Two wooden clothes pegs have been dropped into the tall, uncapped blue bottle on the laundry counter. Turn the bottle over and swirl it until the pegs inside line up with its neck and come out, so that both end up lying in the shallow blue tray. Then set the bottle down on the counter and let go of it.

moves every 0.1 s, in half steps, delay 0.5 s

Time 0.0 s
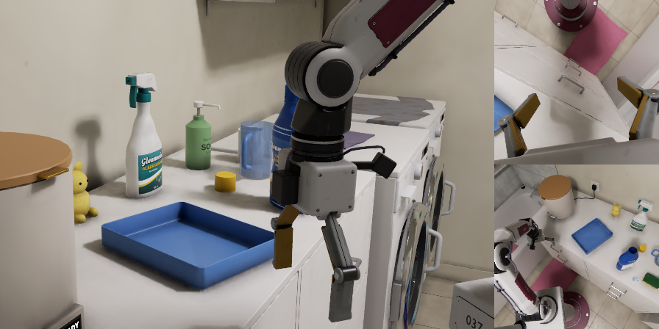C516 R525594441500600500538500407144

hold
R504498517503492505500
R509494542507482514500
R519488583514466524500
R527484624520450535500
R534480656526438540500
R538478670532434543500
R526480675535436539500
R504486673537442536500
R480490674538450529500
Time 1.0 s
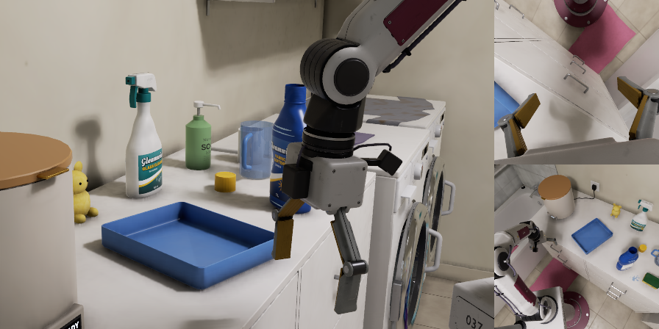C516 R527593449492600504547507412144

R466494675538456526500
R466494675537460521500
R476492675537464518500
R490486671536466517500
R505480668537466515500
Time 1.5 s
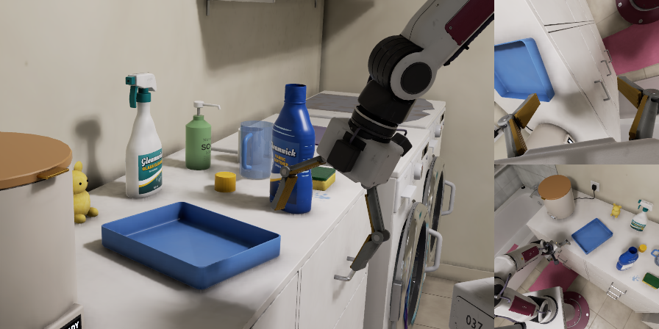C516 R531590481462592513572538442144

R520476663537466515500
R537472653537466515500
R550472643538466514500
R563474628538466514500
R572474610538464514500
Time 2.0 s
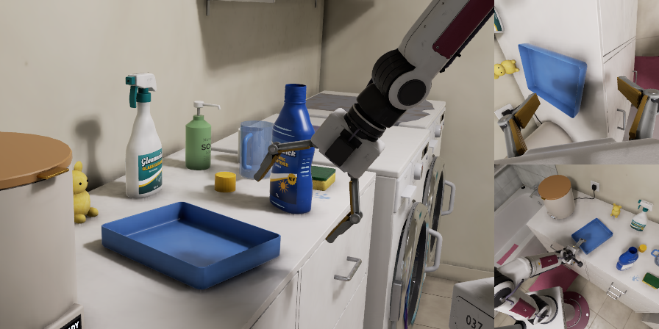C516 R525590513446581520577558474144

R581474593538464514500
R580476588540460515500
R571480593543452515500
R559482604546444517500
R544486612550436518500
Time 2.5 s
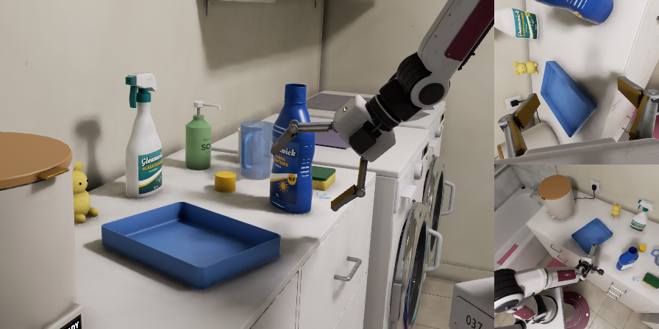C516 R533586541433570524573568508144

R535490618553430521500
R525492617556426523500
R521496609559426523500
R518496601560428522500
R515498591559430520500
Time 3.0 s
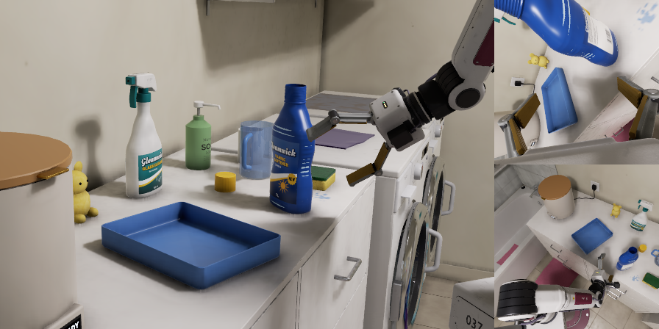C516 R546581560419556517557567548144

R513498584558432517500
R511500577558434515500
R509500570555436512500
R508502562551442511500
R506502549542452509500
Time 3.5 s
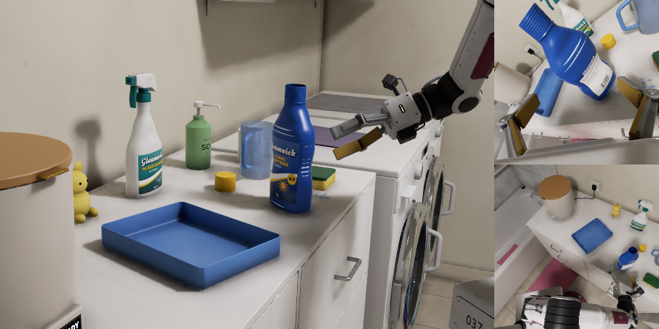C516 R551580581409542493513545588144

R504502532529470506500
hold
R501500506
hold
hold
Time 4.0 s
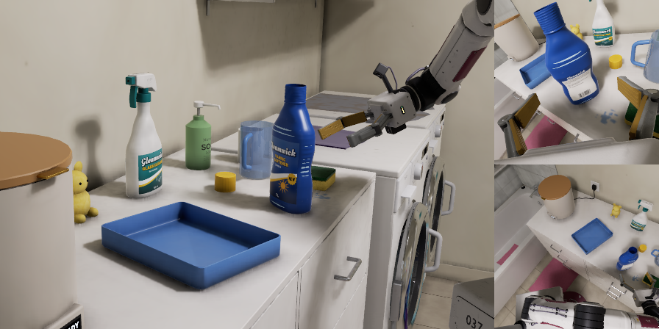C516 R553579596415541468469509595144

R477512486
R452524473
R427538457
R413544451
R404548449
R405550452498500499460
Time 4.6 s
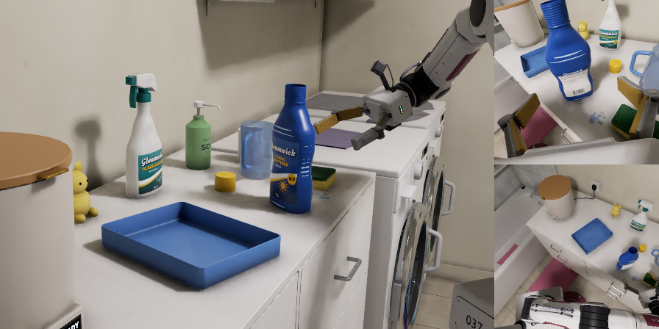C516 R553580599417542464460500592144

R415544461500500500460
R435536469500500500460
R459520481
R479510491500500500460
R491504498500502500460
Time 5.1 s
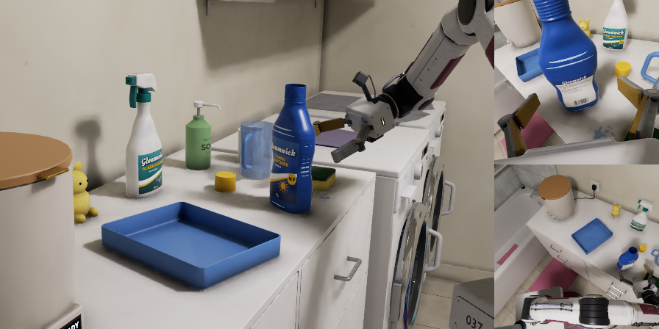C516 R540586592417542464460500592144

R498502499498500499490
R498502499498500499490
R498502499498500499490
hold
hold
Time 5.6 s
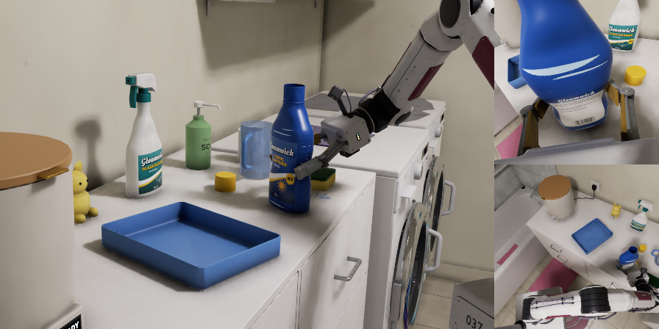C516 R528592586417542464460499592102

hold
hold
hold
hold
R500474500497498497500
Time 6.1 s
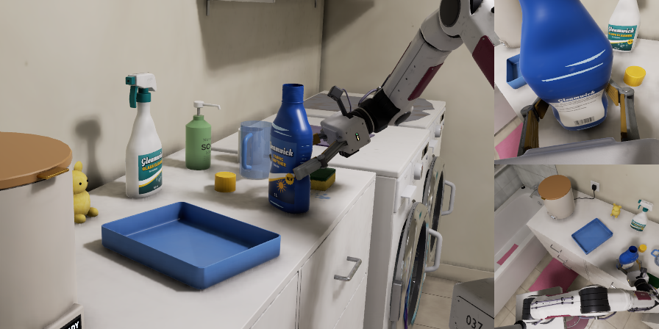C516 R528592586417542464460499592102

R498444496494498498500
R493402474488496495500
R487376447485494493500
R480388402475490487500
R473418363464488481500
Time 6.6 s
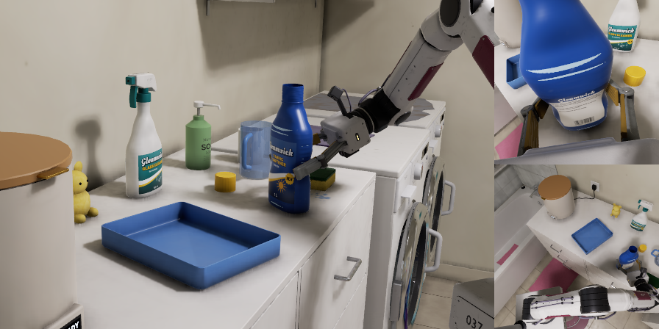C516 R528592586417542464460499592102

R470448337456486474500
R467466324453486472500
R465474320454486467500
R466480318456486466500
R466490318458486463500
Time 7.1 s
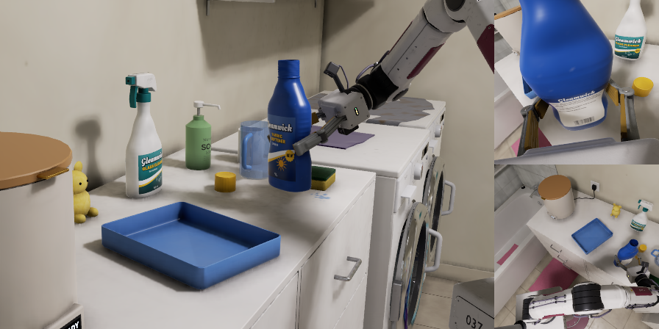C516 R526577579420543459458508590102

R465502320460486461500
R465520323461488460500
R466536326462488458500
R467554330464490459500
R471566338468492460500
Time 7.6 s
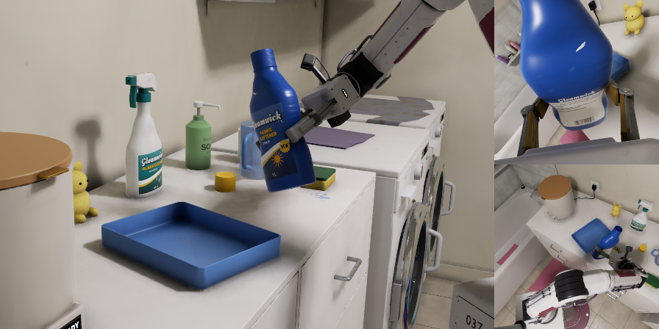C516 R520570546433543440456542579102

R476566363473494467500
R482558394481496473500
R488538436
hold
R498506490497500497500
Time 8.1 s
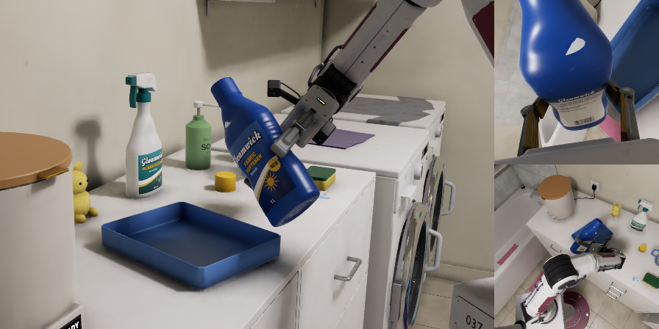C516 R513574511450541424466572561102

hold
hold
hold
hold
hold
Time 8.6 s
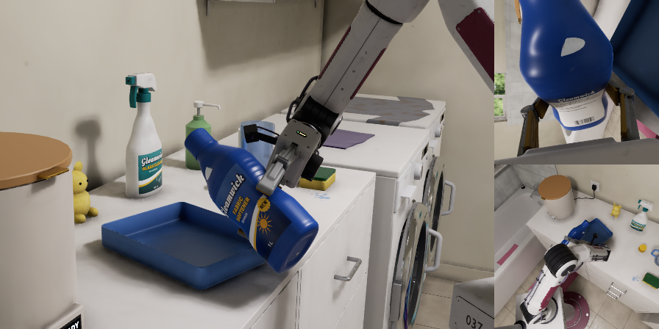C516 R509585491459539417478583550102

hold
hold
hold
hold
hold
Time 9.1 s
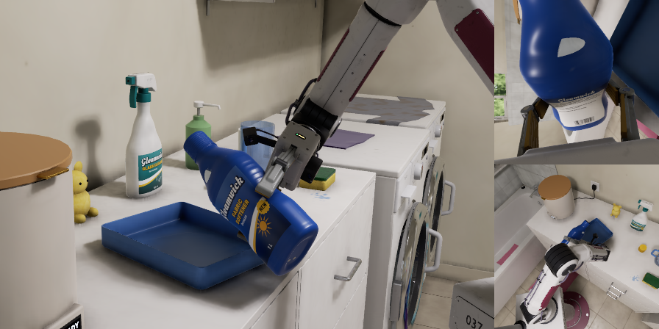C516 R509585491459538417478584550102

hold
R502496501
hold
hold
hold
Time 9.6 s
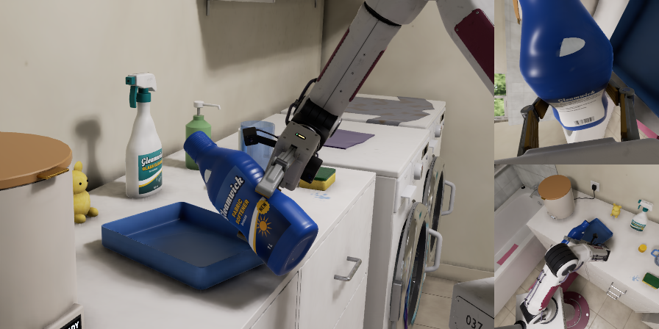C516 R509585491459538417478584550102

R504498495495502493500
R508500491490504487500
R510502485485506480500
R510502482482506477500
R508502484482506477500
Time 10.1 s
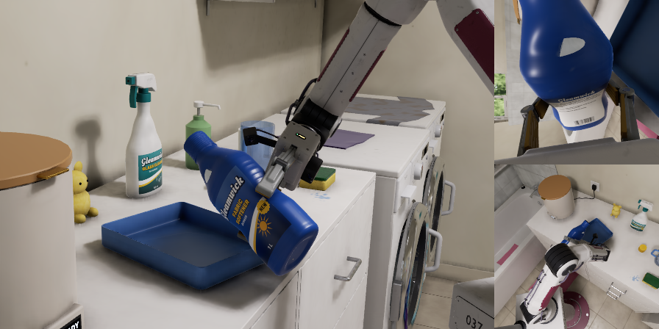C516 R509585491459538417478584550102

R507502485482506477500
R505502488484506482500
R503502490486506483500
R502502491487504487500
R501500493489504488500
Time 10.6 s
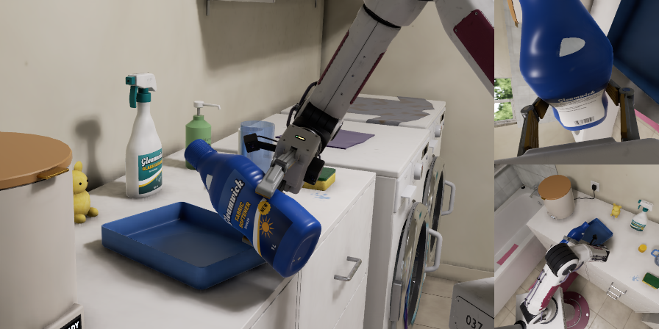C516 R511586489460537416487588545102

R499500494491504490500
R499500494491504490500
R500500497491504492500
R500500497492502494500
R500498497494502495500
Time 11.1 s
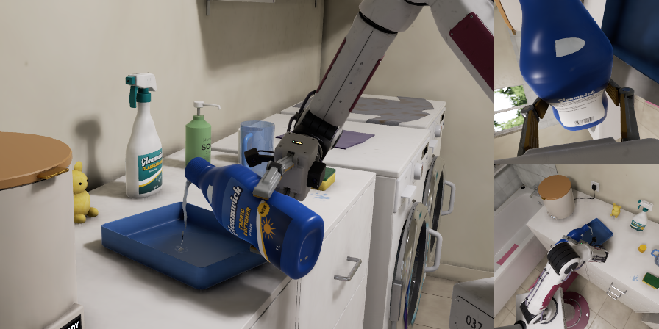C516 R511587487462533414500593536102

R500498497494502495500
R500498497494502495500
R500498497494502495500
R500498497494502495500
R498498499494502495500
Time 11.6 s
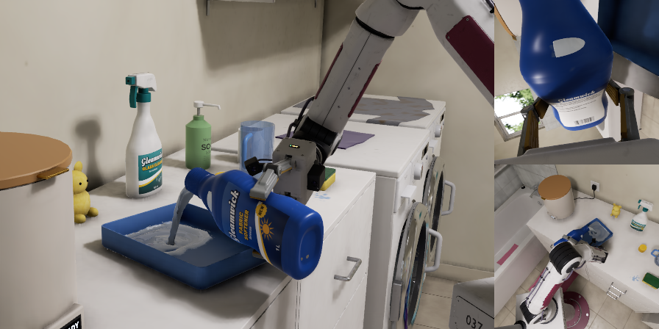C516 R511588485462530413507595529102

R497498497494502495500
R497496497494502495500
R497496497494502495500
R498496499494502495500
R498498499494502495500
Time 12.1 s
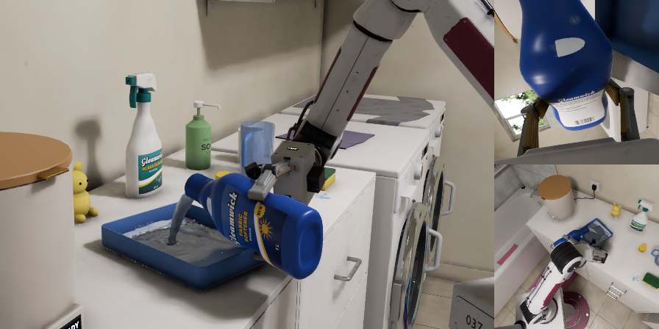C516 R511588485462528412512596525102

R500498497494502495500
R500496497494504495500
R498496499494504495500
R498496499494502495500
R497496500494502495500
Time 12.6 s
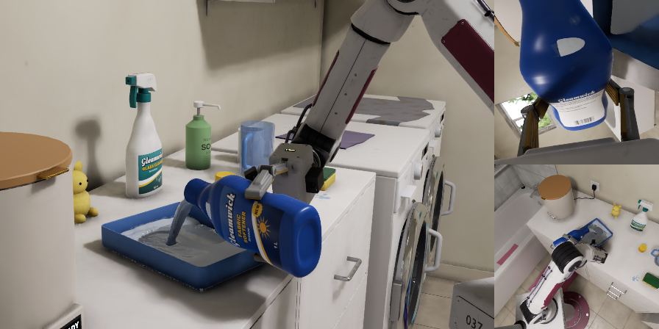C516 R511588484461525411516597521102

R497496497494502495500
R497496497494502495500
R497496497494502495500
R497496500494502495500
R497494500494502495500
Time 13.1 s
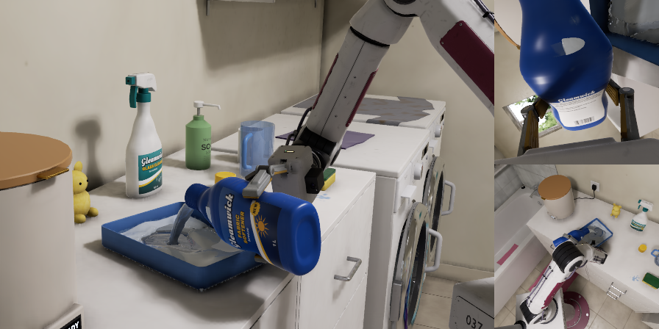C516 R510588484461523411520597516102

R497494500494502495500
R497494497494502495500
R497494497495502493500
R497494497495502493500
R497494500494502495500
